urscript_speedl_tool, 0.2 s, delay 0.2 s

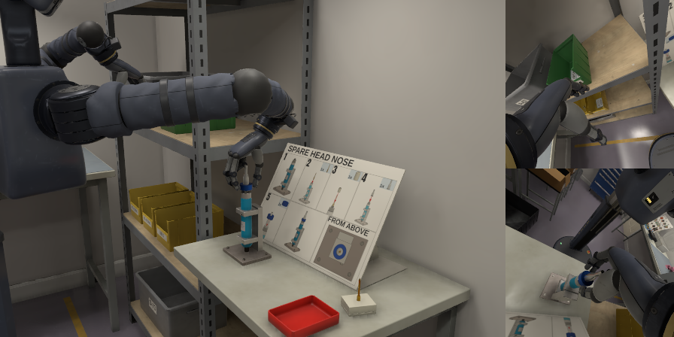R -21 331 1149, -1 100 0, -92 -1 -39, 35, tips 15 21 125, 24 72 125, 7 70 125, -10 43 56, -22 42 51. L -361 144 1372, 0 100 0, -71 0 -71, 96, tips 15 12 123, 21 -106 124, 4 -106 125, -13 -107 122, -28 -104 102. Base. Camera 532, 0 25 97, 100 1 0

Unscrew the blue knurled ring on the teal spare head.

speedl(in_tool([0.000, -0.001, -0.002, -0.02, 0.02, 1.91]), a=5) # right
rq_move(147) # right
set_thumb([0.000, 0.000, 0.000]) # right
set_index([0.000, 0.000, 0.000]) # right
set_middle([0.000, 0.000, 0.000]) # right
set_ring([0.000, -0.004, 0.006]) # right
set_little([-0.001, -0.002, 0.007]) # right
speedl(in_tool([0.000, 0.000, 0.000, 0.00, 0.00, 0.00]), a=5) # left
rq_move(0) # left
set_thumb([0.000, 0.000, 0.000]) # left
set_index([0.000, 0.000, 0.000]) # left
set_middle([0.000, 0.000, 0.000]) # left
set_ring([0.000, 0.000, 0.000]) # left
set_little([0.000, 0.000, 0.000]) # left
set_base([0.000, 0.000, 0.00])
